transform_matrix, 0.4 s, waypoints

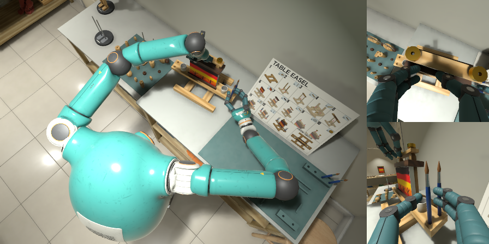R 531 -323 153, 82 57 2, 57 -82 0, 21, tips 0 -19 146, 12 18 147, -12 18 147. L 590 -132 266, 43 1 -90, -1 -100 -1, 30, tips 0 24 145, 12 -23 147, -12 -23 147. Base. Camera -25 -278 1102, 33 13 -93, 32 -95 -2
right matrix: -0.019 0.570 0.821 0.531 -0.014 -0.821 0.570 -0.323 1.000 -0.001 0.024 0.153; gripper: 0.021; thumb: 0.000 -0.019 0.146; index: 0.012 0.018 0.147; middle: -0.012 0.018 0.147
left matrix: 0.905 -0.007 0.426 0.590 -0.011 -1.000 0.006 -0.132 0.426 -0.010 -0.905 0.266; gripper: 0.030; thumb: 0.000 0.024 0.145; index: 0.012 -0.023 0.147; middle: -0.012 -0.023 0.147
base: 0.000 0.000 0.000

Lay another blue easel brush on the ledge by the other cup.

right matrix: -0.111 0.417 0.902 0.441 -0.135 -0.906 0.402 -0.426 0.985 -0.077 0.157 0.132; gripper: 0.024; thumb: 0.000 -0.021 0.146; index: 0.012 0.020 0.147; middle: -0.012 0.020 0.147
left matrix: 0.904 -0.004 0.427 0.591 -0.008 -1.000 0.006 -0.132 0.427 -0.009 -0.904 0.266; gripper: 0.031; thumb: 0.000 0.025 0.146
